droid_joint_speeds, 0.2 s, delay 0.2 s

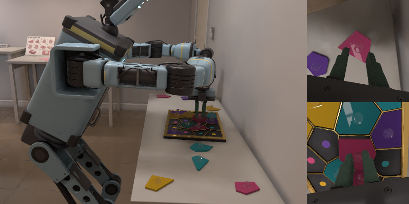R joints 116 13 -92 87 -91 87 -13, 511 -12 51, -1 1 -100, 100 -7 -1, 16. L joints 116 53 -90 70 -91 88 77, 595 441 55, 0 1 -100, 87 -50 0, 31. Torso joints 392. Base. Camera 334 -1221 472, -2 96 -29, 100 3 2

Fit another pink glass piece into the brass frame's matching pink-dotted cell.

[-0.03, 0.00, -0.05, 0.03, -0.06, -0.04, -0.01, 1.00, -0.10, -0.03, -0.02, -0.04, -0.02, -0.11, -0.02, 0.72, 0.000, 0.000, 0.000, 0.00]
